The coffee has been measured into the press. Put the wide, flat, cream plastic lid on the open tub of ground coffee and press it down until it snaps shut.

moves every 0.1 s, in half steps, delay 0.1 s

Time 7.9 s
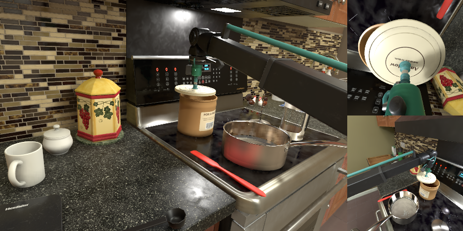C519 R525545472500600500464500407000e536502449

R520516533
R512516519
R505514509
R502514502
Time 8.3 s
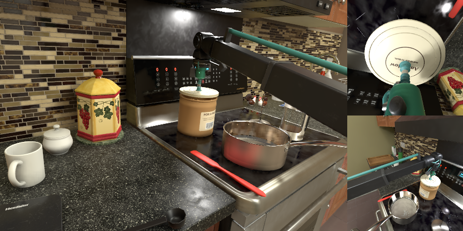C519 R529549478500600500464500407000e540505456

R500514500
R498514500
R498516500
R500520500
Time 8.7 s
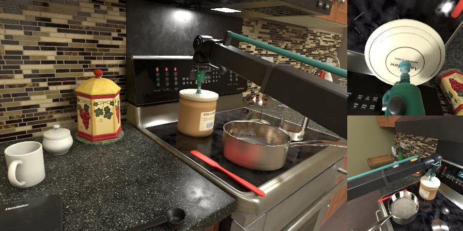C519 R529552478500600500464500407000e540508457

R500526500
R500530500
R500538500
R500540500
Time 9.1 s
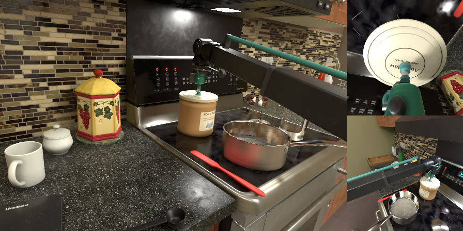C519 R529554478500600500464500407000e540510457

R500540500
R500542500
R500544500
hold
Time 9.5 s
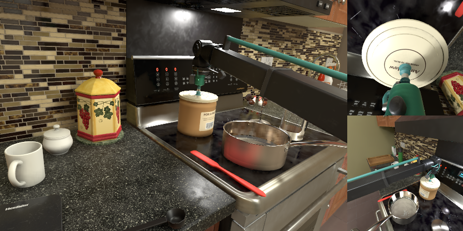C519 R529555479500600501464500407000e540512457

R500542500
R500528500
R500514500
R500502500
R500494500
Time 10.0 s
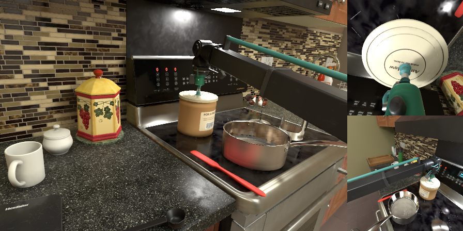C519 R529555479500600500464500407000e540512457

R500490500
R502488500
R502490498
hold
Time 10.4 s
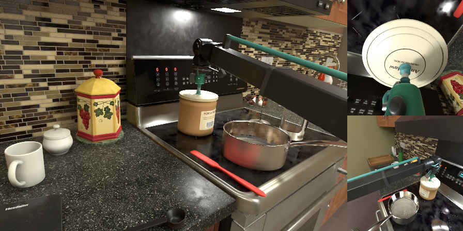C519 R529554479500600500464500407000e540510457

R498498500
hold
hold
hold
R500504500
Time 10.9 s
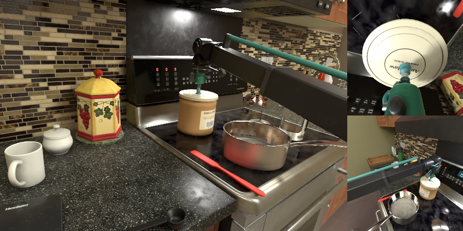C519 R529554479500600500464500407000e540510457

R500508500
R500506500
R502502500500500500530
hold
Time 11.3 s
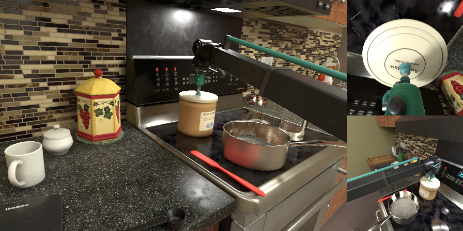C519 R529555479500600500464500407000e540511457

hold
R500502500
hold
hold
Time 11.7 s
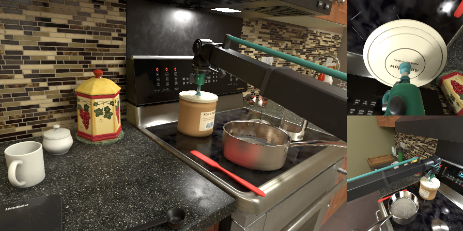C519 R529554479500600500464500407040e540511457

hold
R500500500
R500494498
R502482498
R503468494
R507452489
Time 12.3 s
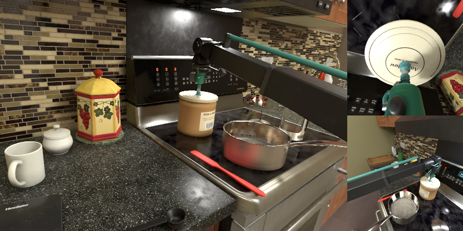C519 R529552478500600500464500407040e540509457

R510440479
R520440462
R528452449
R530468445
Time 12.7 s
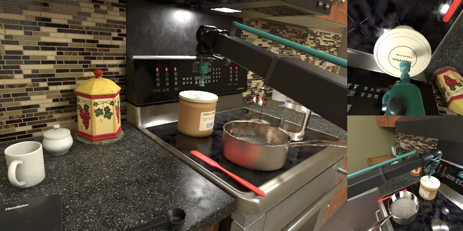C519 R531541474500600500464500407040e542499452

R528482449
R523492460
R517496472
R508500485
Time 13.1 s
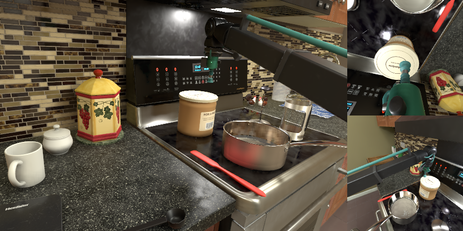C519 R537536463500600500464500407040e548495442

hold
hold
R500500500
hold
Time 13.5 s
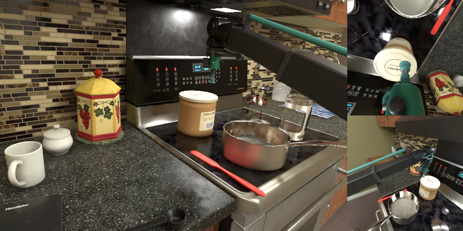C519 R538536461500600500464500407040e549495440

hold
hold
hold
hold
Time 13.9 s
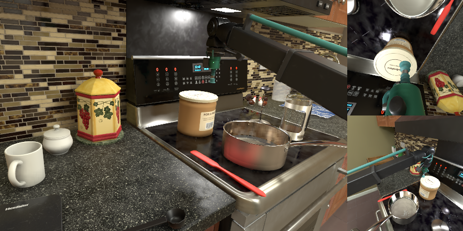C519 R538536461500600500464500407040e549494440

hold
hold
hold
hold
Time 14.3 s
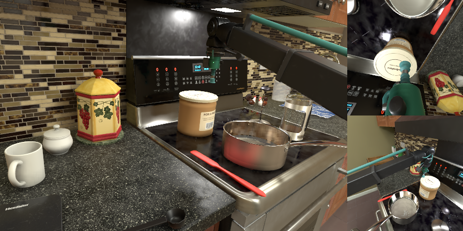C519 R538536461500600500464500407040e549494440

done
